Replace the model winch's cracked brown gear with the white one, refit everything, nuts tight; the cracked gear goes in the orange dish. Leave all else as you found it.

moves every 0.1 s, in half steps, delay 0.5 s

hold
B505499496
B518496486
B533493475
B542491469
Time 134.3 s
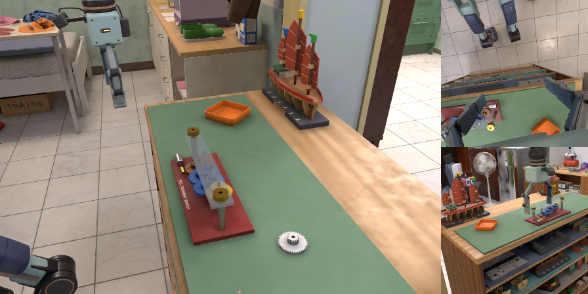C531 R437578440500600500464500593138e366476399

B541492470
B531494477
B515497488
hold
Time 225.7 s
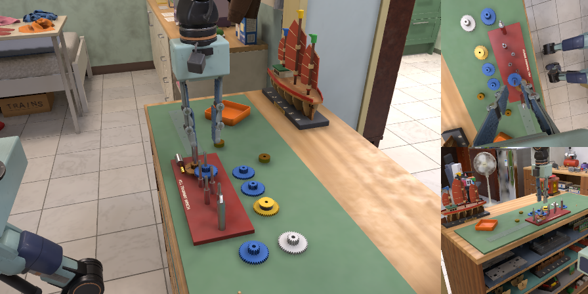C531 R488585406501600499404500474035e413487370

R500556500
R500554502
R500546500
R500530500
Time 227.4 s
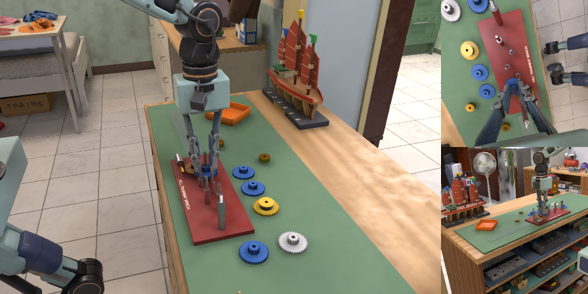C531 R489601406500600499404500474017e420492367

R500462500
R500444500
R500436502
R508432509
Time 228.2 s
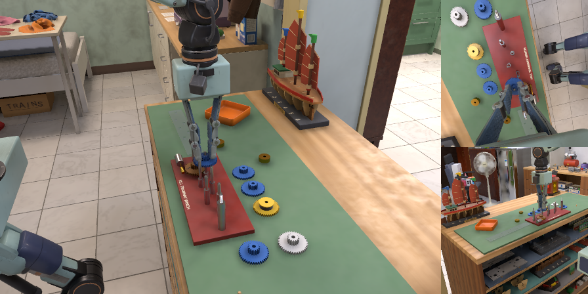C531 R489590406500600499404500474016e416489369

R555546567e572552527
R540576550e560550517
R524592530
R511586514
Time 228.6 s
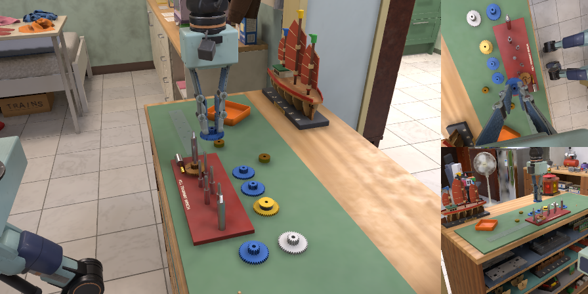C531 R495581415500600499404499474016e421492373

R505570505
R502548502
R500528500
hold
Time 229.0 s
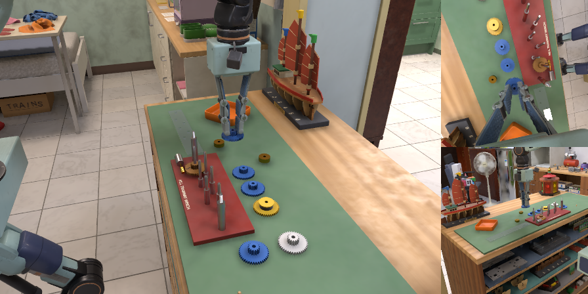C531 R504595426499600499404499474016e435502378

hold
R500500500
hold
R500500500500500500518
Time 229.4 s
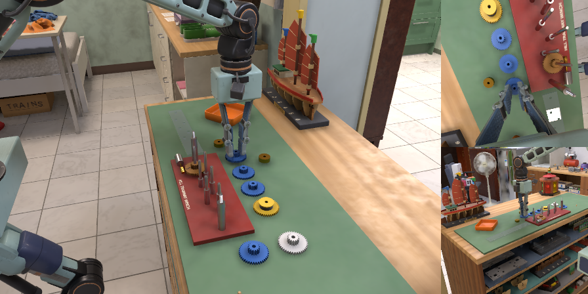C531 R505607427500600499404500474016e439506379

hold
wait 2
R500496500
R500480500
R500456498
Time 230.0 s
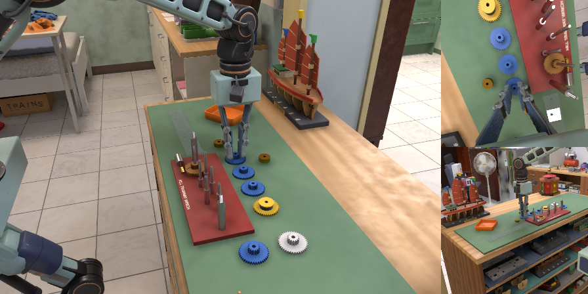C531 R505607427500600499404500474020e438506379

R491426494
R477410486
R451420466e438448475
R430444452
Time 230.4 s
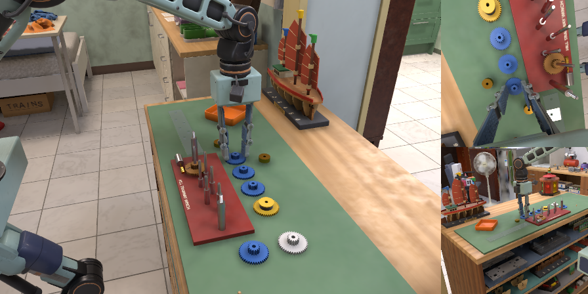C531 R505606427500600499404500474035e438505379

R421472445
R424490449
R442500462500500502500
R465502476
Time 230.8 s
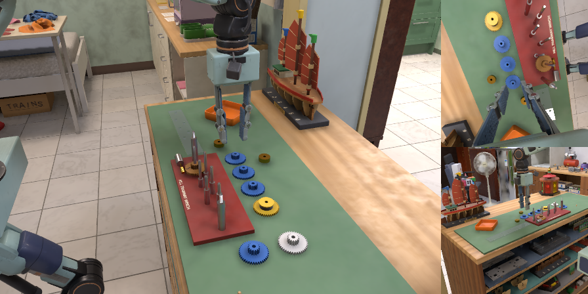C531 R501590425501600500404500474035e428496376

R484502489
hold
hold
hold
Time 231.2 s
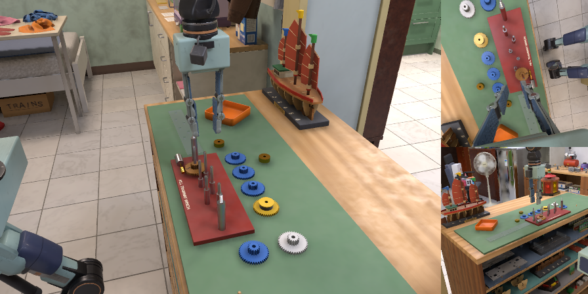C531 R486585414501600499404501474035e412486372

R500514500
R500530500
R500550500
R500560500
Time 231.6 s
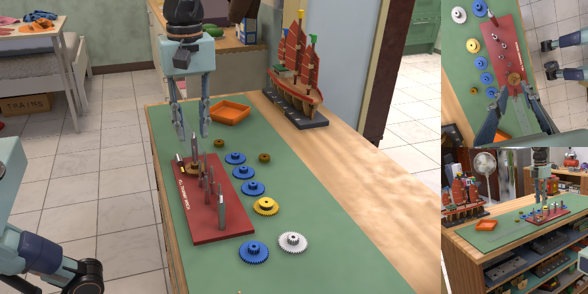C531 R482585412500600500404500474035e410485372

R500560500
R500548500
R498534500
R500520500
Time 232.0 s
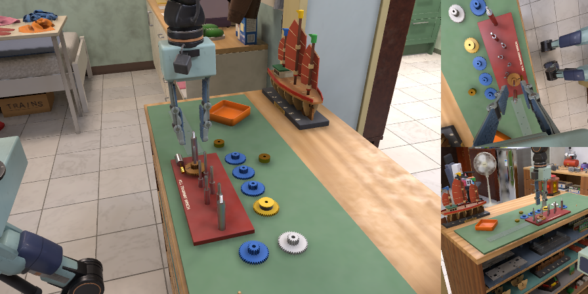C531 R482589411500600500404500474035e412487371

hold
hold
R500500500
R500500500500500500474
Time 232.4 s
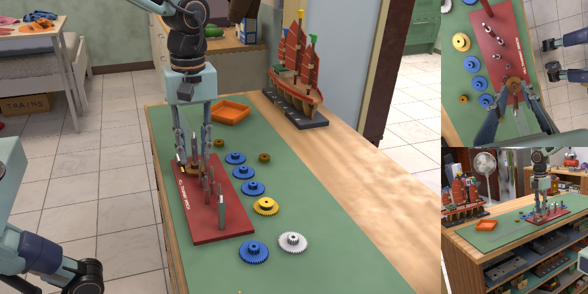C531 R482601412500600500404500474035e417490370

hold
hold
hold
hold
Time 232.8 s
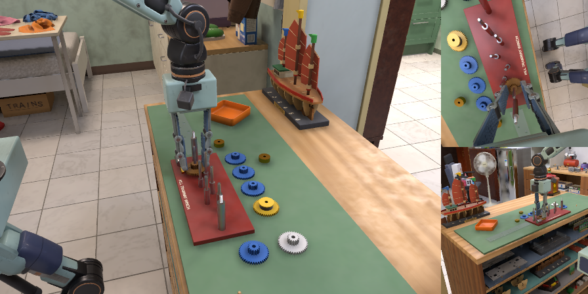C531 R482603412500600500404500474035e418490370

hold
hold
hold
R500482500e493498493
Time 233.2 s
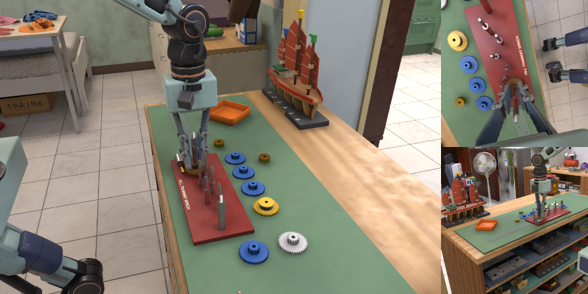C531 R483603412500600500404500474017e418490370

R500460500
R500440500
R500432502
R502428510
R506436523
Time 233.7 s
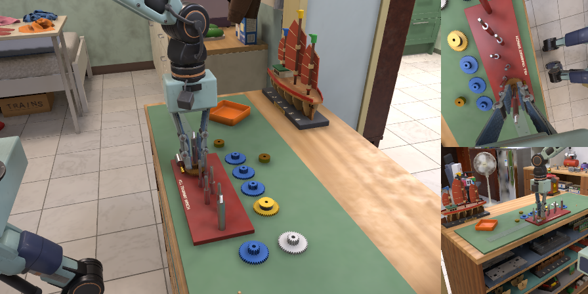C531 R483603412500600500404500474016e417490370

R514454552
R523474581
R529490600
R528498607
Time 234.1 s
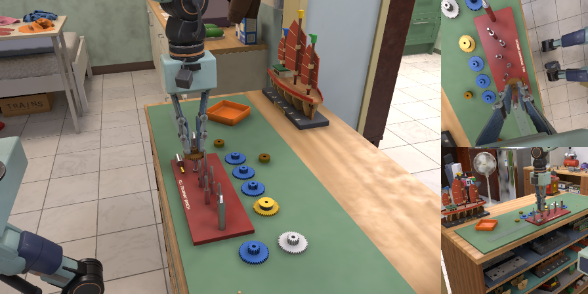C531 R483589412500600500404500474016e411486371

R528500607
R528500609
R528502609e558544561
R528502611
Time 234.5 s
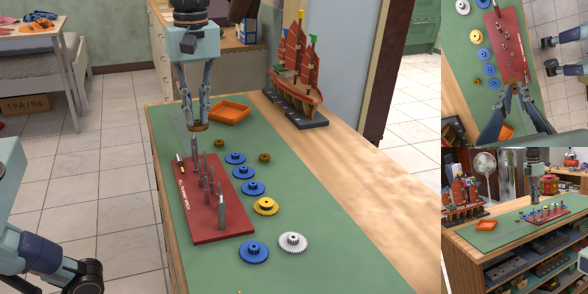C531 R486581425500600499404499474016e418489378

R530502608
R528504609
R527520601
R525540593
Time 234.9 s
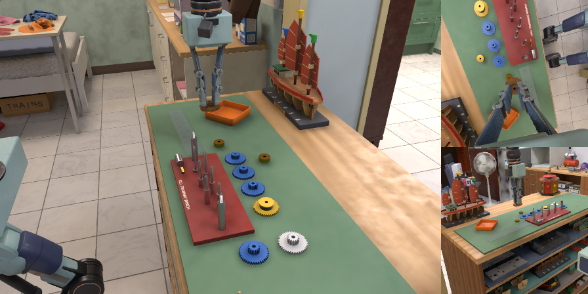C531 R492580448499600499404499474016e431497391

R519562568
R512574543
R507562517
R503540506
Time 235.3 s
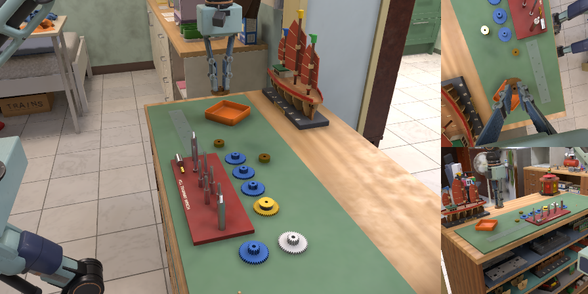C531 R498581472499600499404499474016e440510410

R500518498
R500506498
hold
hold
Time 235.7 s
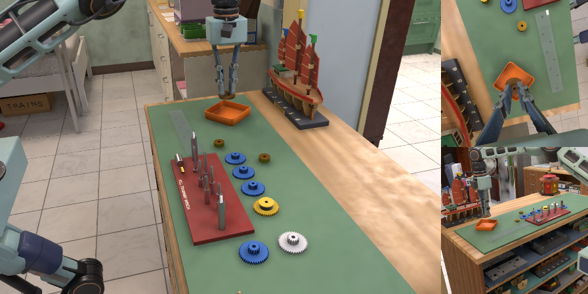C531 R501595485499600499404499474016e444520419

hold
R500504500
R500510500
R500512500
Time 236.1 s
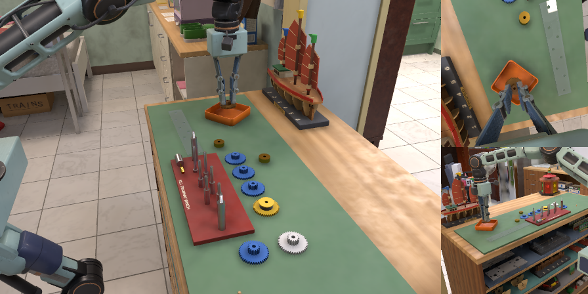C531 R501598485500600500404500474016e445520418

R500510500
R500510500
R500510500
R500510500
R500510500e505506495
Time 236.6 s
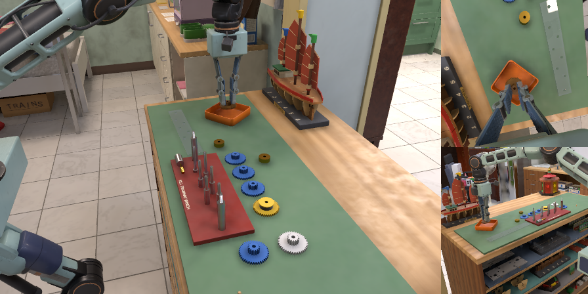C531 R501600485500600500404500474016e445520418

R500510500e505506495
R500510500e502504498
R500510500e502504500
R500510500
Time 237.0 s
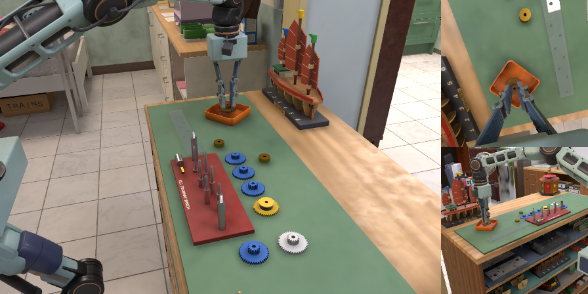C531 R501602485500600500404500474016e445521418

R500510500
R500510500
R500510500
R500500500
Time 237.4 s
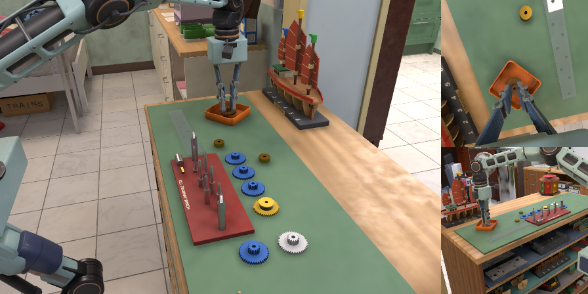C531 R501604485500600500404500474016e446522418

hold
hold
hold
hold
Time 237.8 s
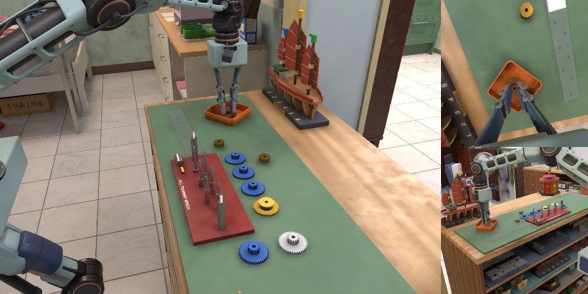C531 R501606485500600500404500474016e446523418

hold
R500500500500500500518
hold
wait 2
R500492500
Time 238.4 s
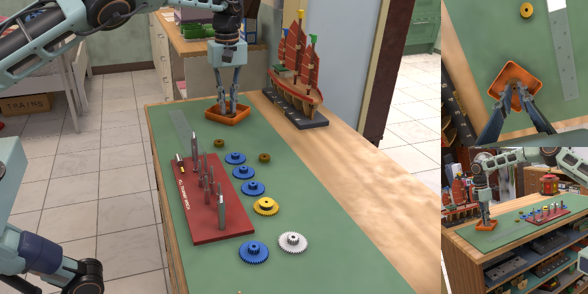C531 R501606485500600500404500474016e446523418

R500474500
R501456492
R506446466
R513450437
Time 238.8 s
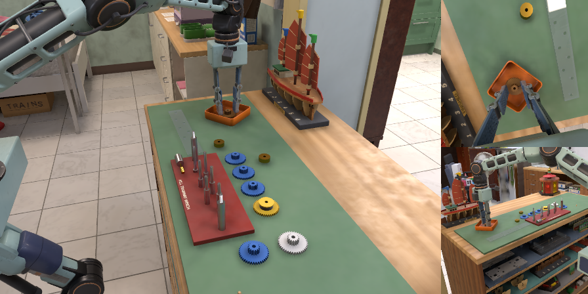C531 R501606485500600500404500474035e446523418

R520468409
R522486396
R523498390
R523500390e495480426
